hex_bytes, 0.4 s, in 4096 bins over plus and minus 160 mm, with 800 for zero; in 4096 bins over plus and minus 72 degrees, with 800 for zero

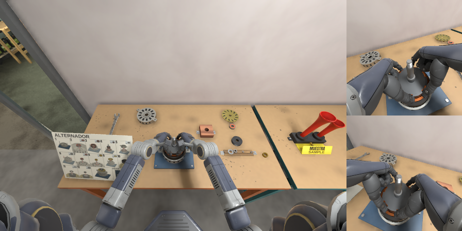R 23 694 365, -48 88 0, -1 -1 100, 55, tips 13 -1 125, 12 93 125, 6 45 62, -10 43 56, -22 42 51. L -14 695 367, 47 88 1, -1 1 -100, 56, tips 13 3 125, 13 -91 125, 6 -45 62, -10 -43 56, -22 -42 51. Base. Head 0 50. Camera 811, 0 77 64, 100 0 0

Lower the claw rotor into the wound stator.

7FE8068027F77F880C6517BF6138187BF9F982180080080080080080080080080080080080080080080063C7A49FE80B7BF61A830800800800800800800800800800800800800800800
